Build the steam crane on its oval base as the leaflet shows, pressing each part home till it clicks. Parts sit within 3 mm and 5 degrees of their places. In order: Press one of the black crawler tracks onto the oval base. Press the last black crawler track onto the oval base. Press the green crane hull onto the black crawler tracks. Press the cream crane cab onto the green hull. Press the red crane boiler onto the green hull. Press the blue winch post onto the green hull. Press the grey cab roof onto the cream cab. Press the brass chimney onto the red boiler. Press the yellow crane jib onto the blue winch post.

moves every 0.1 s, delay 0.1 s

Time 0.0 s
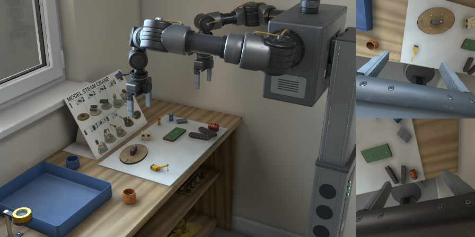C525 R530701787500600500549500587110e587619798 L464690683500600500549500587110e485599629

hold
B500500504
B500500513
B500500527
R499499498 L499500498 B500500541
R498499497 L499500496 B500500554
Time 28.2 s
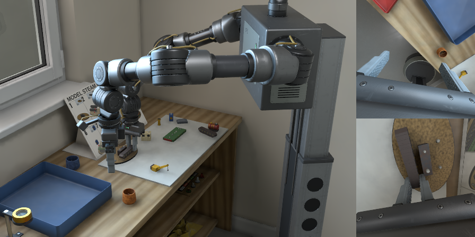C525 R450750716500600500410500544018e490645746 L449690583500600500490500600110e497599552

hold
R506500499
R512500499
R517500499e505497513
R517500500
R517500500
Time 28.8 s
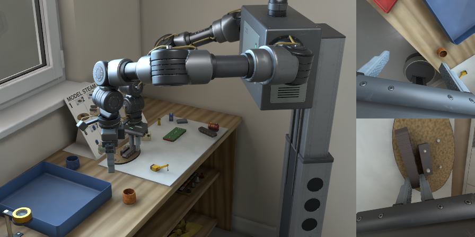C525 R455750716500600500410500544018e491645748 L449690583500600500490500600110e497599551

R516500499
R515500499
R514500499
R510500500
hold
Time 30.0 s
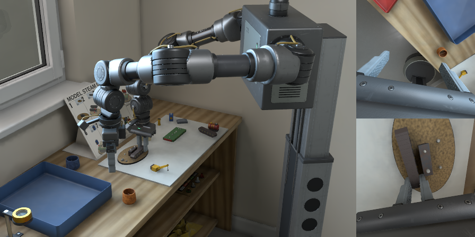C525 R462751716500600500410500544018e494646753 L450689583500600500490500600110e496599552

hold
R501509500
R501504500499500500500
R501501500
R500498500
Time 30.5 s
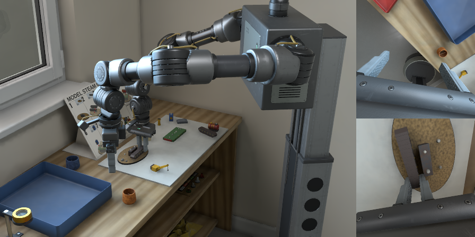C525 R462751716500600501410500544018e494646753 L449690583500600500490500600110e497599552

R500497500
R500497500498500501500
hold
hold
R500500499500500500500
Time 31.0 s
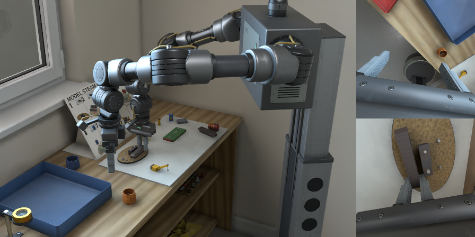C525 R462750716500600500410500544018e494645754 L449689583500600500490500600110e497599551

hold
R500499499
hold
R500499500
R500501500
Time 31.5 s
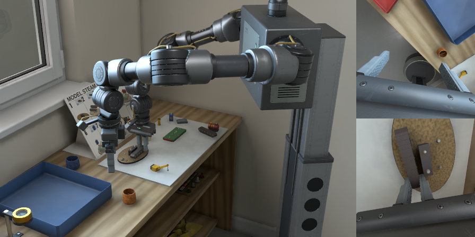C525 R462750715500600500410500544018e494645754 L449690583500600500490500600110e497599552

R500502500500500500512
hold
hold
hold
hold
hold
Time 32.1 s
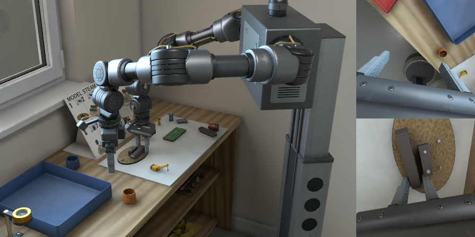C525 R462751715500600500410500544030e494646753 L449690583500600500490500600110e497599552

R501488501
R505477502500498500510
R518473509500492501500
R536480516500486500500e513483534
R547487522500481500500e519485539
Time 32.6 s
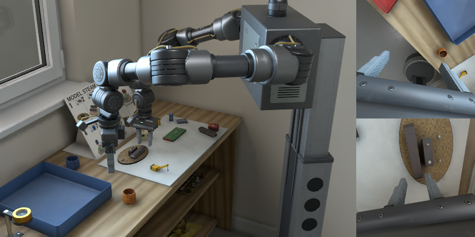C525 R465744717500600500409500540040e495642758 L449690583500600500490500600110e497599552

R551492524500479499500
R552496525500478499500
R552497524500477499500
R553498524500476500500
R553499524500475500500
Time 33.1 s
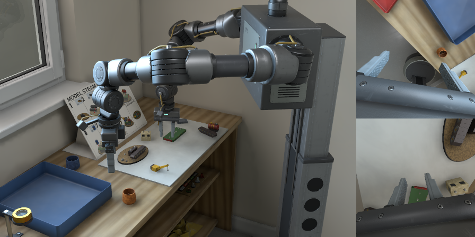C525 R491740729500600500400500502040e506637776 L449690583500600500490500600110e497599552

R553500525500475499500e531494530
R553501525499475499500e533493528
R551502524499476500500
R552502524500477500500
R552503524500477500500
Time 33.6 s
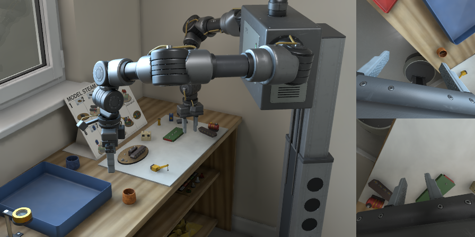C525 R517740741500600500408500461040e522634791 L449690583500600500490500600110e497599552

R551504524500478500500
R548506522500481500500
R544507520500483500500
R531509514500488500500
R517510509500493500500
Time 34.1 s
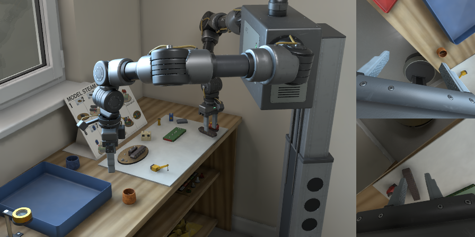C525 R540743752500600500425500434040e541631801 L449690583500600500490500600110e497599552

R506507503
hold
hold
hold
R500511500
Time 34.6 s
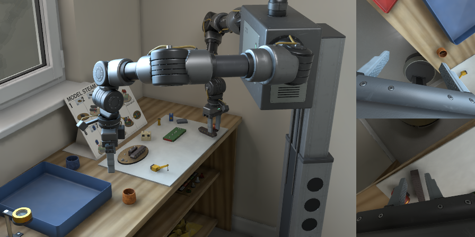C525 R543745753500600500428500431040e544632802 L449690583500600500490500600110e497599552

R500521500
R500521500e491513493
R500513500
R500506500
hold
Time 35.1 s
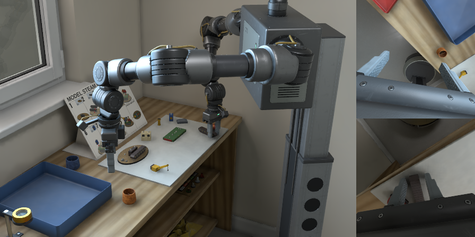C525 R542752753500600500428500431040e541636800 L449690583500600500490500600110e497599552

hold
R500500500500500500460
hold
hold
hold
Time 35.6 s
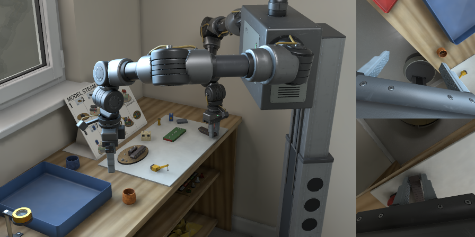C525 R543753753500600500428500431019e541637800 L449690583500600500490500600110e497599552

hold
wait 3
R492491496500502500500
R482482492500505500500
R468479485500510500500
R458483480500513500500
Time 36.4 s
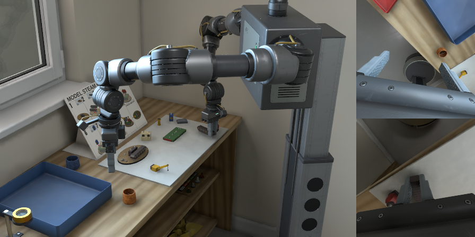C525 R540749752500600500426500433018e540635800 L449690584500600500490500600110e497599552

R452487476500515500500
R449489475501516500500e459504478
R449491475501518500500e458503475
R449492475500518500500e461502474
R449493475500519500500e463501473
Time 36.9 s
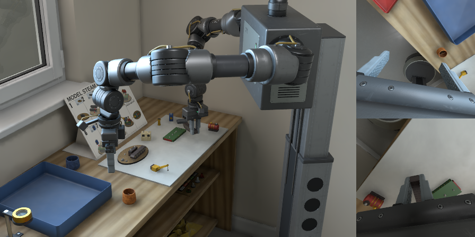C525 R520743742500600500413500451018e524636792 L449690583500600500490500600110e497599552

R450493475500519500500
R450493475501519500500
R449494475501519500500
R449495475500519500500
R449495475500519500500
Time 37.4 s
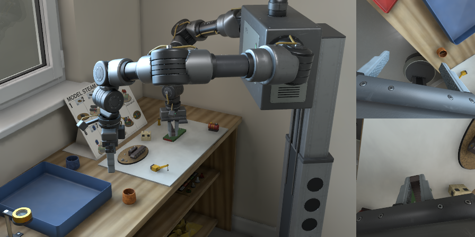C525 R493740729500600500401500484018e507637778 L449690583500600500490500600110e497599552

R450496475500519500500
R450497475500518501500e474500464
R450497475500518501500
R448498475500518501500
R449499475500517500500
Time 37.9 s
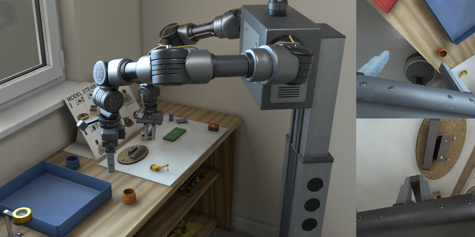C525 R468738717500600500401500516018e495637762 L449690583500600500490500600110e497599552

R450501475501516500500
R454504477501514501500
R460507480501512501500
R474509488500507501500
R487510494500504501500
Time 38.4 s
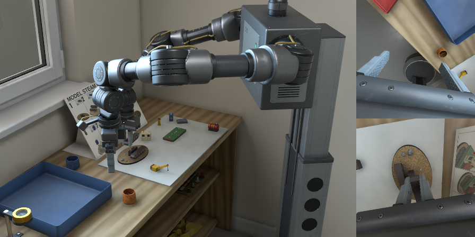C525 R445740705501600500409501541018e486640738 L449690583500600500490500600110e497599552

R497508500
hold
hold
R500500500
hold
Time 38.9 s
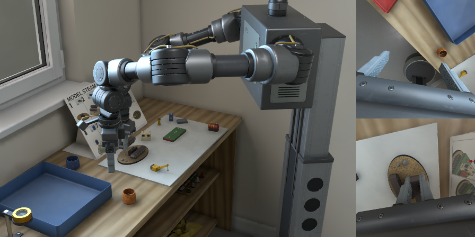C525 R442742704500600500410500544018e485642733 L449690584500600500490500600110e497599552

hold
R500509500500500499500
R500517500
R500519499
R499514499
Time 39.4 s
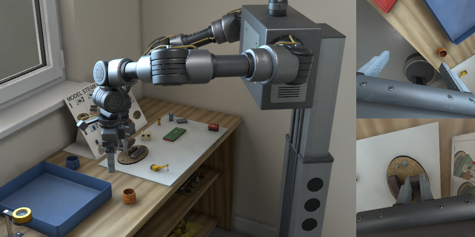C525 R442745704501600500410501544018e486644730 L449690583500600500490500600110e497599552

R500509500
R501507500
hold
R500502500
hold
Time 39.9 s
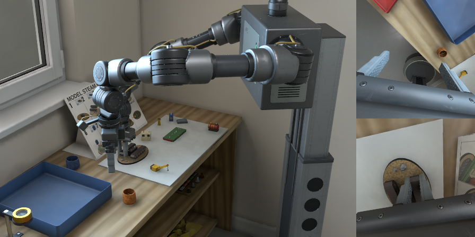C525 R442750704500600500410500544018e486647727 L449690583500600500490500600110e497599552

hold
R500506500499500500500
R500510500498500500500
R500513500
R500514500498500501500
hold
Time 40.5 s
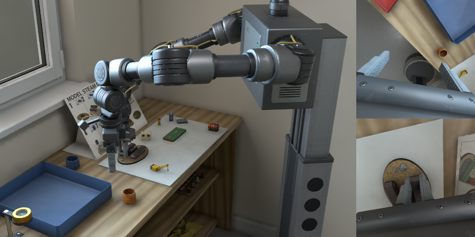C525 R441751704500600499410501544018e487648726 L450689583500600500490500600110e497599552

hold
R500509500
R500505500500500499500
R500501500501500499500
R500498500
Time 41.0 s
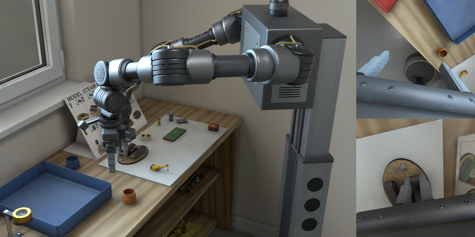C525 R441751704500600499410500544018e487648727 L449690583500600500490500600110e497599552

hold
hold
R501498499
hold
hold
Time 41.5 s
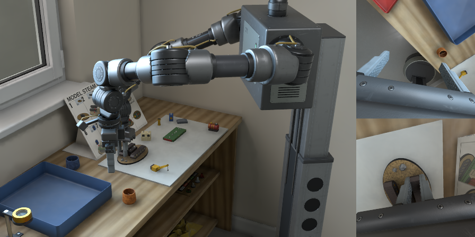C525 R441751703500600499410500544018e487647727 L449690583500600500490500600110e497599551

hold
R500500501
R500501500500500499512
hold
hold
hold
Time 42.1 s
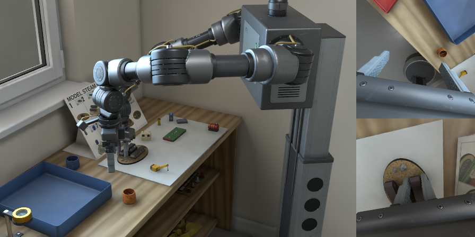C525 R441751703501600499410501544024e487647726 L449690583500600500490500600110e497599552

hold
hold
R501488501
R504476504500500500540
R514471515500500501540e500478546
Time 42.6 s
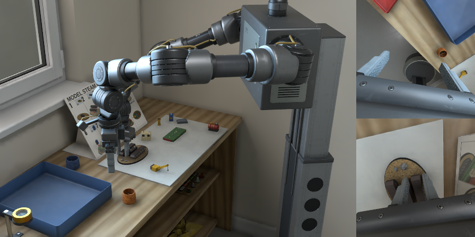C525 R442748704501600499410501544030e486647727 L449690583500600500490500600110e497599552

R528476527500500500540
R538482536500501500538
R541487540
R542491541
R543494541500501499500
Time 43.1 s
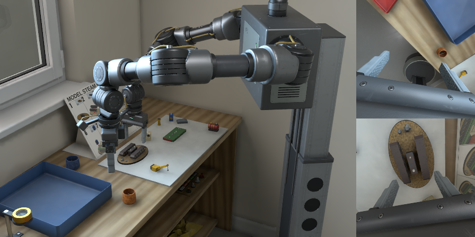C525 R456738718500600500411500545079e491639754 L449690584500600500490500600110e497599552

R543496540
R543497541
R542499541500501500500
R543501541e536492540
R542503540500501500500e536489537
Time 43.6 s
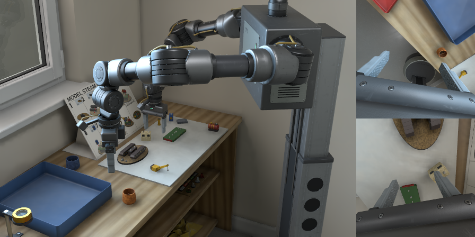C525 R477737738500600500411500546079e507636778 L449690583500600500490500600110e497599552

R542506540
R539512537500501499500
R534516533
R522517521
R512516511
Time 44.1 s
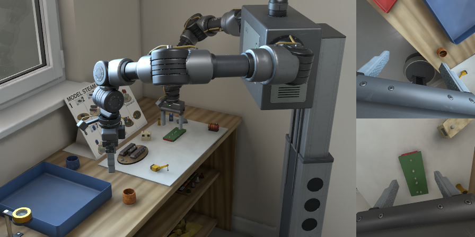C525 R495742756501600500412500547079e523633792 L449690583500600500490500600110e497599551

R503510503
hold
R500500499
hold
hold
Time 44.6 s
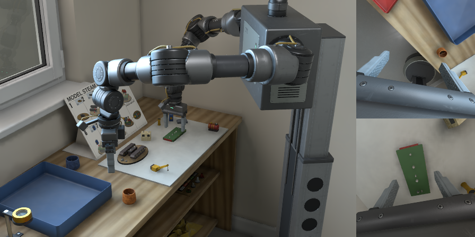C525 R497745757501600500412500547079e526634793 L449690583500600500490500600110e497599551

R500508500
R500515500
R500519500
R500516500500500501500
R500512500
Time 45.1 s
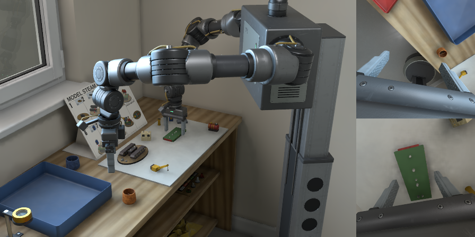C525 R497750757501600500412501547079e525637792 L449690583500600500490500600110e497599552

R500506500
R500503500
hold
hold
R501500500500500500460
R501499500500500500460
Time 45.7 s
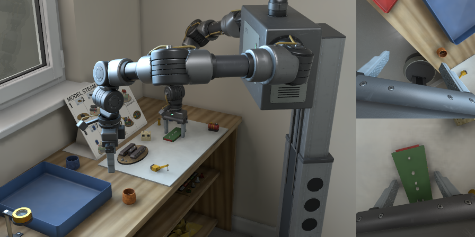C525 R497753757500600500412500547079e525639791 L449690583500600500490500600110e497599552

R500499500500500500460
R500499500500500500460
R500500500500500500490
R500500500500500500490
R500500500500500500490
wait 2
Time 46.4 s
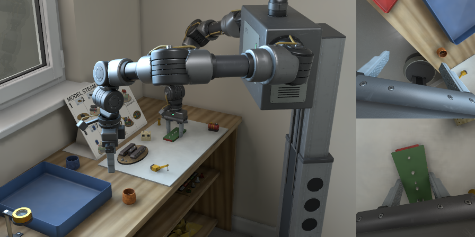C525 R497753757500600500412500547056e525639791 L449690583500600500490500600110e497599552

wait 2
R497487497
R492475491
R481469480
R472471470e475492486
R465477463500499500500e466496477
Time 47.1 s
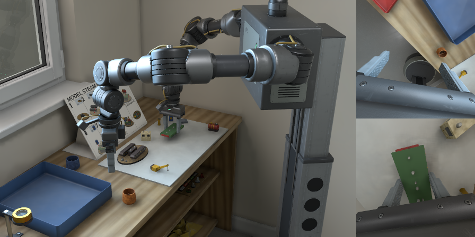C525 R493744752500600500412500547056e523636791 L449689584500600500490500600110e497599552

R461482460
R461488459500499499500
R461491459500499500500
R461494458500499500500
R461496458
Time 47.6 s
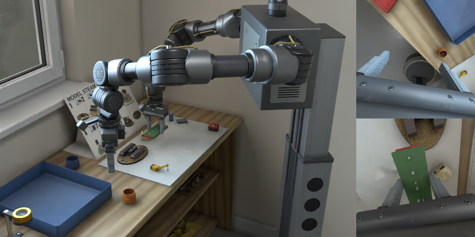C525 R476738735500600500411500546056e506636777 L449690583500600500490500600110e497599552

R461498458500499500500
R461502459
R464506462500499501500
R470510468500499501500
R481513479
